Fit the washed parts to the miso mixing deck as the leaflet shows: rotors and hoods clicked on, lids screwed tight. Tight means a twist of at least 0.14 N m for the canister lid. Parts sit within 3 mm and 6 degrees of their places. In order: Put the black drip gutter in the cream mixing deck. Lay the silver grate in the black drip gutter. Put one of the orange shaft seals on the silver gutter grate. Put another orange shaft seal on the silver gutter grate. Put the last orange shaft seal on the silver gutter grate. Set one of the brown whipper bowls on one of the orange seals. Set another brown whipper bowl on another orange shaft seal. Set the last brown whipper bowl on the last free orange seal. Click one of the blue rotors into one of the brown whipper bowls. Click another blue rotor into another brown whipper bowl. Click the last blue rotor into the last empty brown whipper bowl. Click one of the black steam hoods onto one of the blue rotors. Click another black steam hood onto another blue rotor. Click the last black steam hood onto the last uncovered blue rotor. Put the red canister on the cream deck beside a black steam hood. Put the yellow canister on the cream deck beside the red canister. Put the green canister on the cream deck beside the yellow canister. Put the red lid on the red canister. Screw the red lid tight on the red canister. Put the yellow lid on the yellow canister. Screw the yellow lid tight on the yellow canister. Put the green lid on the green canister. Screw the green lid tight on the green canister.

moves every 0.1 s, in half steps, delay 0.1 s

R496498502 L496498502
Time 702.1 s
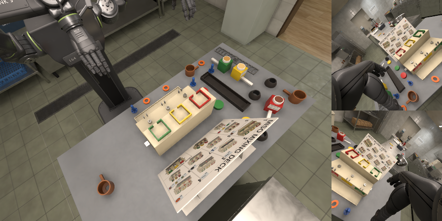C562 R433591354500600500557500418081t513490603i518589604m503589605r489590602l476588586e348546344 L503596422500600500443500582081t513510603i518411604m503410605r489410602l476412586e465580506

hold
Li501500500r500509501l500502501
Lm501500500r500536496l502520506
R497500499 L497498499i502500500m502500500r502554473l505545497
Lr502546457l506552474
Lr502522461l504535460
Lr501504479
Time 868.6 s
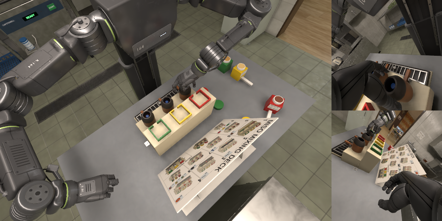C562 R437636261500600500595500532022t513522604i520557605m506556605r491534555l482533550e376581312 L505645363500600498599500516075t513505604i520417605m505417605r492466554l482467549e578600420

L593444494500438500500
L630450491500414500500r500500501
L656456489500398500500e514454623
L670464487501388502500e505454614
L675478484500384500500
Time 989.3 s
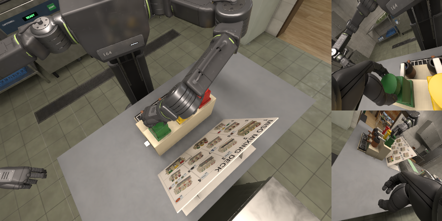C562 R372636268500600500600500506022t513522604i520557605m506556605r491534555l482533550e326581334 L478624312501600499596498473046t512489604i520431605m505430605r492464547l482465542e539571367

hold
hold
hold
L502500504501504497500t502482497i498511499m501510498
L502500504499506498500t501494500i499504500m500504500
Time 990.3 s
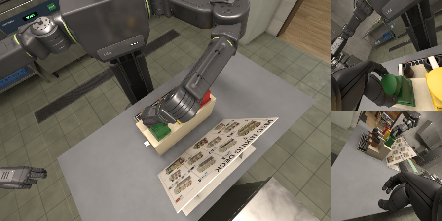C562 R372636268500600500600500506022t513522604i520557605m506556605r491534555l482533550e326581334 L478625312502600500597498477051t512492604i520429605m505428605r492464547l482465542e537571365

L500496504498362501500t501504500m500496500r500501504l501502502
L498496505497368504500t501503500i500499500m500498500r500501503l500501503e512402550
L496496504496380504500t501500500i500502500m500501500r500501506l500502505e472370529
L496496504496394504500m500503500e423336512
L498494505497410504500
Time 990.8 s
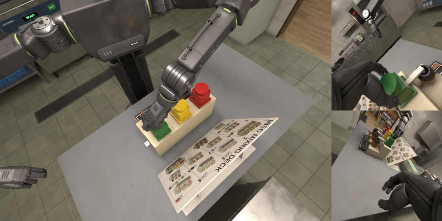C562 R372636268500600500600500506022t513522604i520557605m506556605r491534555l482533550e326581334 L478625312503600501578497562057t513495605i520426605m505425605r492466552l482467546e542555376

L502496508499424503500r500500502l501500503e411390497
L504496507499432503500e470466499
L503498505499432503500e518526496
L504498500496412502500
L504498498496388502500
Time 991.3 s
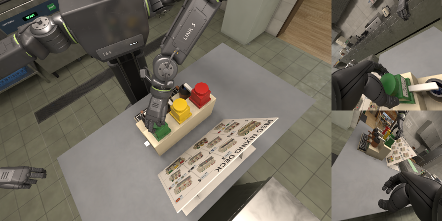C562 R372636268500600500600500506022t513522604i520557605m506556605r491534555l482533550e326581334 L478625313501600502534498594056t513495605i520427605m505426605r492466555l482467550e531537376

L499496498496368500500e451510446
L497494499496360500500
L496496502497356499500e395488434
L500498504499354498500e378482438
L501500506499354498500e362476448
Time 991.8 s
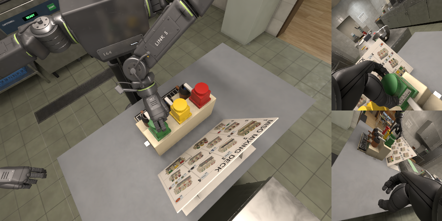C562 R372636268500600500600500506022t513522604i520557605m506556605r491534555l482533550e326581334 L478624312499600501445499583056t513495605i520427605m505427605r492466555l482467550e523540366

L501500506498358496500
L498498505499392498500e414506467
L498498505501436497500
L500498504
hold
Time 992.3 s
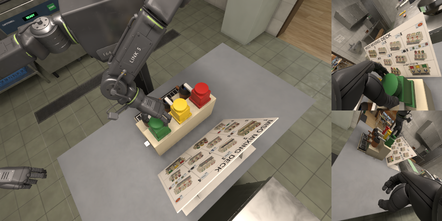C562 R372636268500600500600500506022t513522604i520557605m506556605r491534555l482533550e326581334 L478625312500600499402500521056t513495605i520427605m505427605r492466555l482467550e503538358

hold
hold
L499500503500508500500t500496500i500506500m500505500
L501500502500522500500t500495500
L501500502500560500500i500506500m500505500
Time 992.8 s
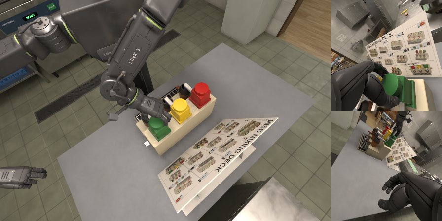C562 R372636268500600500600500506022t513522604i520557605m506556605r491534555l482533550e326581334 L478624312501600500402501520054t513494605i520428605m505428605r492466555l482467550e502538358

L502498504500596500500t500501500i500499500m500502500e547476532
L500500504501624502500t500491500i499504500m500504499l500500499e590496538
L500498504501636502500t501481498i499509499m500508498r500500498l500500498e624522543
L500498504500642500500t501474496i499514499m500511498
L502500504498642501500m500512498r500500497l501500498
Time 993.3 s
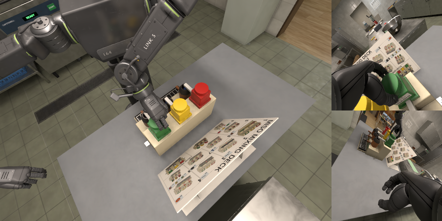C562 R372636268500600500600500506022t513522604i520557605m506556605r491534555l482533550e326581334 L478625312500600501441499581047t513490605i520430605m505431605r492466554l482467549e514537364

L500500504498642501500t501476495i499515498m500513497l501500498
L501500506498640501500i499515498r500500498e597542559
L501500506499628503500r500500498l500500498e574540546
L503500505499612503500r500500498l500500498e548532530
L501500502499602503500e546554515
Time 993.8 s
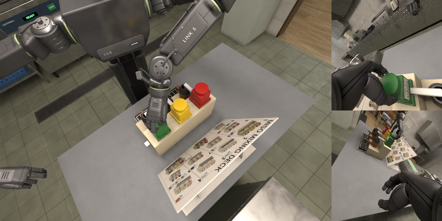C562 R372636268500600500600500506022t513522604i520557605m506556605r491534555l482533550e326581334 L478625312501600501527499596046t512489605i520430605m505431605r492466551l483467547e536544375

L503500501499600503500r500500498l500500498
L503500501501602502500
L502500504501612502500
L502500504501624502500r499499498l500499499
L501500506502634504500
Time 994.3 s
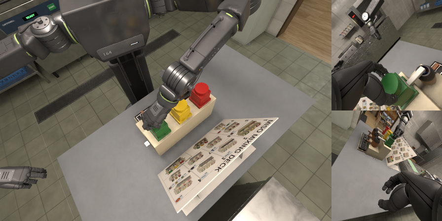C562 R372636268500600500600500506022t513522604i520557605m506556605r491534555l482533550e326581334 L478625311502600500589498546046t512490604i520431605m505432605r492466549l482467544e545560376

L501500506502640504500e449570429
L501500506502624504500e438536430
L500500504502582504500
L500500504503540501500
hold
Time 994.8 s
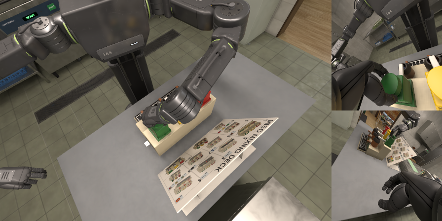C562 R372636268500600500600500506022t513522604i520557605m506556605r491534555l482533550e326581334 L478625312499600499594500467046t512490604i520431605m505432605r491465548l482466543e538573365

hold
Lt504475495r500499499l500499499
Lt503480497i499512499m500510498r500499500l500499500
L502500504500502500500t501492500i499504500m500504500e496494497
L502500504500504500500t500501500i500499500m500499500r500501500l500501501e494488496
Lt500501500i500499500m500499500r500501500l500501500
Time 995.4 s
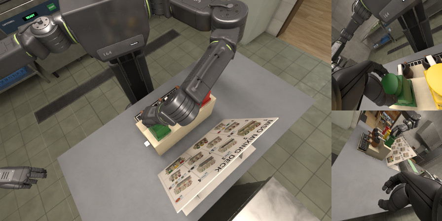C562 R372636268500600500600500506022t513522604i520557605m506556605r491534555l482533550e326581334 L478625312500600500593500464047t512491604i520431605m505432605r491465547l482465543e536573364

L502500504500494500500t500501500i500498500m500498500
L502498504499456498500t500501500i500498500m500498500
L502498504499410498500t500503500i500496500m500496500e547476550
L502498504498376501500e553450565
L502496504499362503500i500499500r500500501l501500501
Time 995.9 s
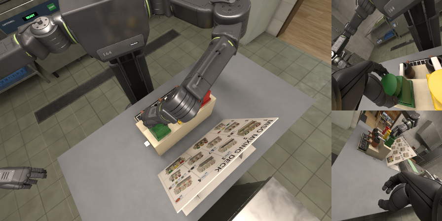C562 R372636268500600500600500506022t513522604i520557605m506556605r491534555l482533550e326581334 L478625312501600500598499482053t511494604i520428605m504428605r492466547l481466543e539570367

L500496504497370504500t501501500m501500500r500502502l501500503
L497494504497382504500t501500500r500501505e478374533
L495496503497396504500t501499500r500500504l500501505
L499496503497414504500r500500503l500501503
L501496506497432504500r500500502l500501503e386364495
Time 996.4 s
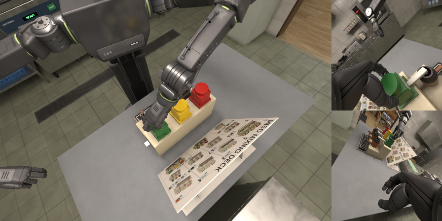C562 R372636268500600500600500506022t513522604i520557605m506556605r491534555l482533550e326581334 L478625311502600500575499566056t512496604i520427605m505427605r492467552l482466546e540549376

L504496509499444503500r500500502
L503498510501450502500
L503498505500450500500l500500501
L503498501498440501500r500500501e536550491
L502498499498412501500
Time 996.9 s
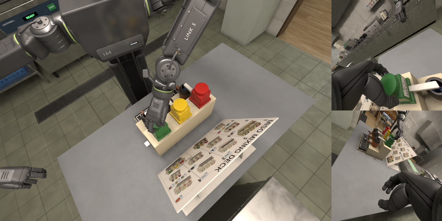C562 R372636268500600500600500506022t513522604i520557605m506556605r491534555l482533550e326581334 L478625312500600501541499591056t512495604i520427605m505427605r492467554l482467549e530535376

L500496500498384501500
L501496502497366499500e441510440
L499496503497358499500e411496433
L499498503499356498500e386486434
L498500505499354498500e364472443
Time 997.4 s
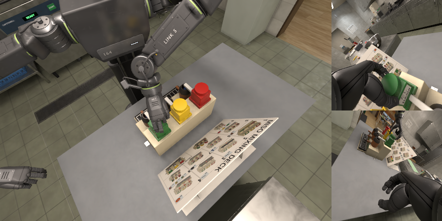C562 R372636268500600500600500506022t513522604i520557605m506556605r491534555l482533550e326581334 L478625312499600500465499594056t512495604i520427605m505427605r492467555l482467550e525541368

L500500504499354498500e366480451
L498498505499368498500
L498496505499410498500
Le463506485
hold
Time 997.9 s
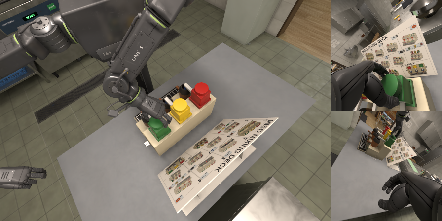C562 R372636268500600500600500506022t513522604i520557605m506556605r491534555l482533550e326581334 L478625312500600499403500526056t512495604i520427605m505427605r492467555l482467550e504539358

hold
L499500503500498500500
hold
hold
L502498504500508500500t500499500i500501500m500501500
